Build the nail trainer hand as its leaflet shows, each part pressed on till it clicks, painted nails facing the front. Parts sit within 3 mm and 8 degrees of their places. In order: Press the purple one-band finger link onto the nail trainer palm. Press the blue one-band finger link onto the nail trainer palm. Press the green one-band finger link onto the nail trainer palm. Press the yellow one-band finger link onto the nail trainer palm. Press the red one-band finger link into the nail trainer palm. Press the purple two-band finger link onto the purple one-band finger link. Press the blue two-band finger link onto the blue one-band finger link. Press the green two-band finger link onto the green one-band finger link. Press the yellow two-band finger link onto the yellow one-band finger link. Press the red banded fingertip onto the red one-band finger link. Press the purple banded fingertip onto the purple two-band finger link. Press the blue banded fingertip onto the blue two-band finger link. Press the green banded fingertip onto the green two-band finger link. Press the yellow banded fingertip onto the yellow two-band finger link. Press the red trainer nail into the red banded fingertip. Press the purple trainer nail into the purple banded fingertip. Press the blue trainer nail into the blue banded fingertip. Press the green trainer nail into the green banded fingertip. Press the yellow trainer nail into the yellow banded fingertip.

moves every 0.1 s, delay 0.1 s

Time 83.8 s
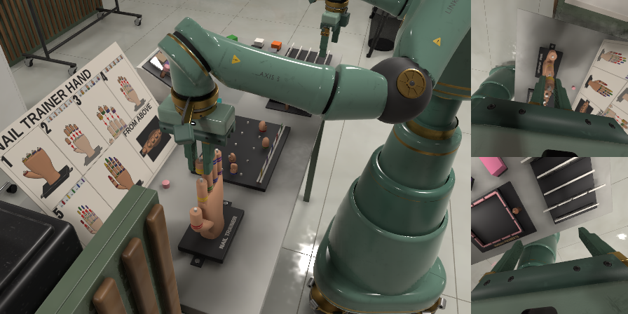C541 R580649554500600499549500587110e646605529 L487620376500600500406500533017e558575372

L501510500
L501507500
L500506500
L500506500
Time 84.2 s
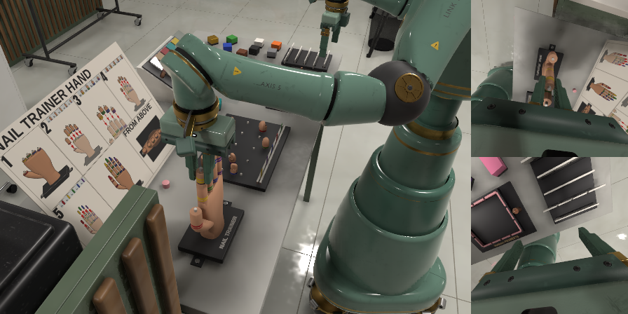C541 R580649553500600499549500587110e646605529 L487623376500600500406500533017e559576373

L501505500
hold
hold
L501502501
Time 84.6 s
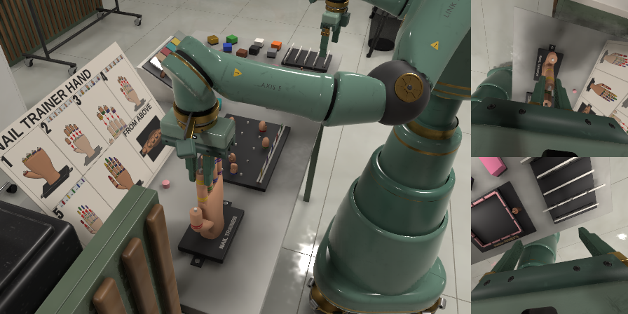C541 R580649554500600499549500587110e646605529 L486623376500600500406500533017e559576373

L501501501500500499514
L501500501500500500512
L501500500500500500500e500503503
L500499500
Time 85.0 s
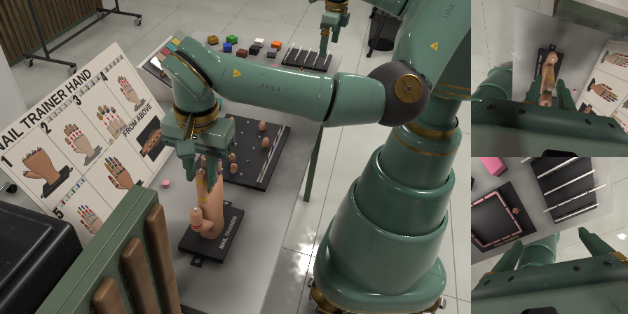C541 R580649554500600499549500587110e646605529 L487624376500600500406500533029e559577373

L500497500
L500488500
L500477500
L500470500
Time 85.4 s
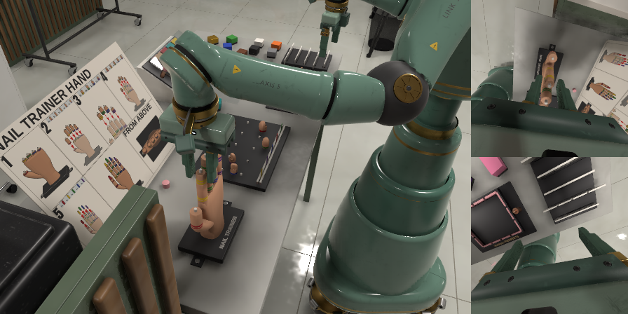C541 R580649553500600499549500587110e646605529 L487617376500600499406500533029e558575372

L501468501
L502473504500499500500
L503480508500498500500
L507488517501496499500
